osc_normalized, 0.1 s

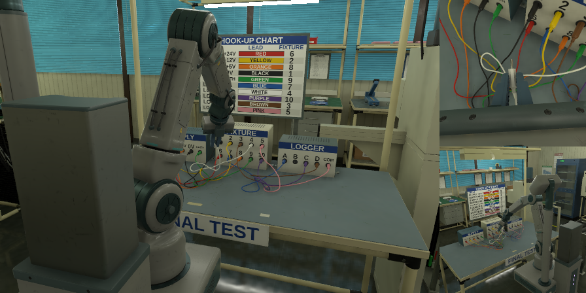R 612 19 142, 44 25 -86, 49 -87 0, 10. Base. Camera -499 -311 466, 93 26 -28, 27 -96 0

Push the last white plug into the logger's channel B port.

[0.047, -0.162, -0.001, -0.005, 0.003, -0.074, 1.00, 0.000, 0.000, 0.000]
